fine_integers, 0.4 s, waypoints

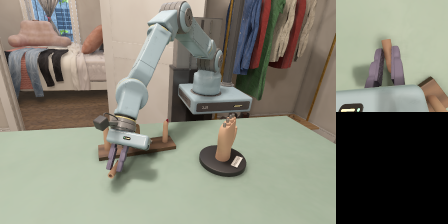R 636 -476 848, 57 -30 -76, -38 -92 8, 14. Camera 1066 -439 1178, -89 21 -40, 21 98 4
63560,-47579,84843,27308,-4941,9709,1387

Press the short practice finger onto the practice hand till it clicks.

63447,-44112,89365,26253,1050,8080,43
